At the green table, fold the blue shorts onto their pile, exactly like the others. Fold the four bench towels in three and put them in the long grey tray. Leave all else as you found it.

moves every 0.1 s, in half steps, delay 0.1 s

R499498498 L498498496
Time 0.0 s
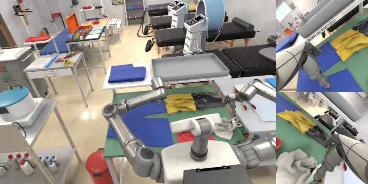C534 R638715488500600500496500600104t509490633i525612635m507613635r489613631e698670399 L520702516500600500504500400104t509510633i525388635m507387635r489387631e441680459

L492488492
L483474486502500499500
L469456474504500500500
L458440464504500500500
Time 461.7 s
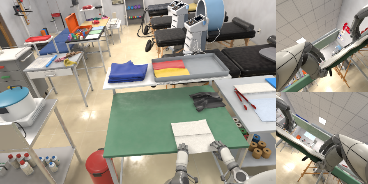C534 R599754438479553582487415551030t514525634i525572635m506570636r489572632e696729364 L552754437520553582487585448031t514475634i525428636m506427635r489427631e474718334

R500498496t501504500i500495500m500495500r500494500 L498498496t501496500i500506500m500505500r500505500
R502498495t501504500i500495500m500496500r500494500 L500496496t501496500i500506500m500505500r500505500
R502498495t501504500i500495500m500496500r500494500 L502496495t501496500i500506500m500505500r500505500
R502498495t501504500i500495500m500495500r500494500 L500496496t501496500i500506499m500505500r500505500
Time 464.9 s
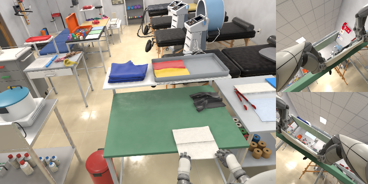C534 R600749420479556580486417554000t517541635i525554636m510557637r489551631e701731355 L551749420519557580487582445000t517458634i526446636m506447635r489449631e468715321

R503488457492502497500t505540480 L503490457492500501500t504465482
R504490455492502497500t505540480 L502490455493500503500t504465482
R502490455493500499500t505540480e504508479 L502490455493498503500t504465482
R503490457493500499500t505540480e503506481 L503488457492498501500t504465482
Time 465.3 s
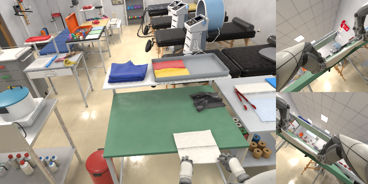C534 R600747411481561577485421559000t517541635i526554636m510556637r489551631e701733350 L551747411518561577486579440000t517458634i526446636m506447635r489449631e466713315

R504490461492502497500t505540480e501506482 L503488462492500501500t504465482
R502488466492502497500t505540480 L502488466492500501500t504465482
R502486475490500498500t505540480 L502486475493498503500t504465482
R501484487490500498500t505540480 L502484486490498502500t504465482
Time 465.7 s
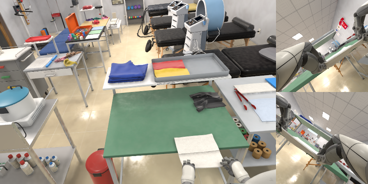C534 R601745403482566573484425564000t517541635i526554636m510556637r489551631e701734346 L552745403517566573486575435000t517458634i526446636m506447635r489449631e464711311

R501480497488502499500t505540480 L503480497488498503500t504465482
R500474504486502498500t505540480 L501474506486498504500t504465482
R501466513485502496500t505540480 L499468513486500504500t504465482
R500462520485502496500t505540480e484498527 L499462518486500504500t504465482
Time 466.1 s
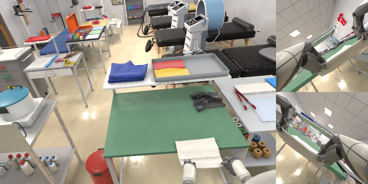C534 R601741403484573566483432571000t517541635i526554636m510556637r489551631e699735347 L552741403514573567485568429000t517458634i526446636m506447635r489449631e463710313

R499460522485502496500t505540480e481496535 L501460522484498503500t504465482
R500462524485502496500t505540480e478498534 L500462524484498503500t504465482
R501464526485502496500t505540480e478498534 L501462526485498505500t504465482
R501466526483500497500t505540480e475494537 L501466528483498506500t504465482
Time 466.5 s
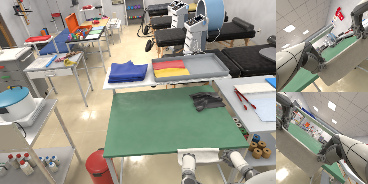C534 R600734408487581557482441579000t517541635i526554636m510556637r489551631e695734354 L552734408513581558484559421000t517458634i526446636m506447635r489449631e462706323

R500470529480500496500t505540480e475490542 L500470529480498504500t504465482
R499472533480502496500t505540480e472488545 L499472533480498504500t504465482
R501472537480502496500t505540480e471484548 L500472535480498504500t504465482
R500476539480500494500t505540480 L501474537478498505500t504465482
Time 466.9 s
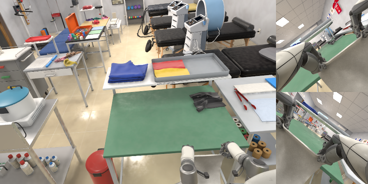C534 R600728414490589545481453586000t517541635i526554636m509556637r489551631e689732364 L551728414510588546483547413000t517458634i526446636m506447635r489449631e461700337

R501478541480500494500t505540480 L500476539478498505500t504465482
R501480541479502496500t505540480 L501480541480498504500t504465482
R501486541479502496500t505540480 L501486541478498505500t504465482e507458565
R501492541478502495500t505540480 L501492541478498505500t504465482e509456564
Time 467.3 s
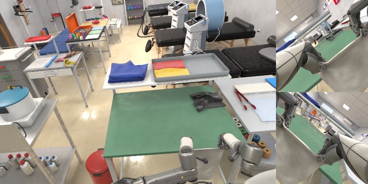C534 R600725423493595531480469593000t517541635i526554636m509556637r489551631e683728373 L551725422507595531483532407000t517458634i526446636m506447635r489449631e462692351

R500498544478500495500t505540480 L499496542476498506500t504465482
R500502544476500495500t505540480 L499500542476498504500t504465482
R501504546476502495500t505540480e481474537 L500502544476498504500t504465482
R500506544476502495500t505540480e481472537 L500506544476498504500t504465482
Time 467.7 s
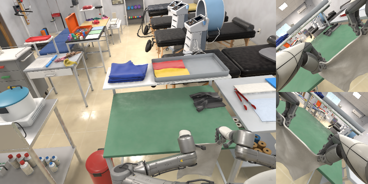C534 R599725432497599513479486597000t517540635i526554636m509556637r489551631e679723381 L551725431503599514484514402000t517458634i526446636m506447635r489449631e465685362

R501508541478502495500t505540480 L501508541476498504500t504465482
R502510539476502495500t505540480 L499510538476498504500t504465482
R503512536476500495500t505540480 L499510533477498503500t504465482
R501512532480500496500t505540480 L500512530480498504500t504465482
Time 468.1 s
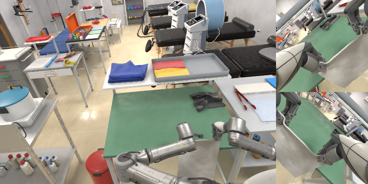C534 R599728440501600495480505598000t517540635i526554636m509556637r489551631e674718387 L551728439500600496485496401000t517458634i526446636m506447635r489449631e470680372

R501516528483500497500t505540480 L501514528482500504500t504465482
R503518527485502496500t505540480 L501516526484500503500t504465482
R502520525485502496500t505540480 L500520524484500503500t504465482
R502522525483500497500t505540480 L500524524484500503500t504465482
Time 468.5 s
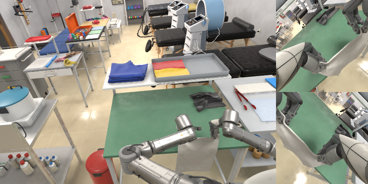C534 R599731445504598482480519596000t517541635i526554636m509556637r489551631e670715391 L551731444498598482485482403000t517458634i526446636m506447635r489449631e475678378

R502526523483500497500t505540480 L499526522484500503500t504465482
R503528521484500498500t505540480 L500526520484498503500t504465482
R503530521486502498500t505540480 L500528520484498503500t504465482
R504534518485502496500t505540480 L501530517484500503500t504465482
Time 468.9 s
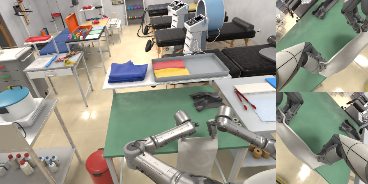C534 R599737450506595469480532593000t517540635i526554636m509556637r489551631e667713393 L550737449496595469486469406000t517458634i526446636m506447635r489449631e481678383

R504532514485500496500t505540480 L501530513485500505500t504465482
R504524509488500497500t505540480 L501524508488500503500t504465482
R504518505493502499500t505540480 L500516504493500503500t504465482
Rt505540480 L500506500t504465482
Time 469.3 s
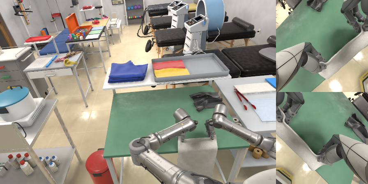C534 R599742452508591459481542589000t517540635i526554636m509555637r489551631e664712395 L551743451495591459486459410000t517458634i526446636m506447635r489449631e486680387

R504502500500500500500t505540480 Lt504465482
Rt505540480 L501496497500500500500t504465482
Rt505540480 L499498498t504465482
Rt505540480 Lt504465482
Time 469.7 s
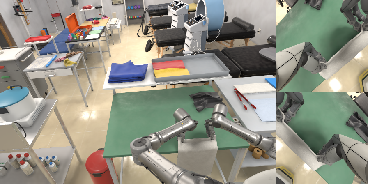C534 R599743452508590458481543588000t517540635i526554636m509555637r489551631e664711395 L551743451494591458487457410000t517458634i526446636m506447635r489449631e486680387

Rt505540480 Lt504465482
Rt505540480 Lt504465482
R503494501504500500500t505540480 L501490502504500500500t504465482
R502488505509502500500t505540480 L500484504508500499500t504465482
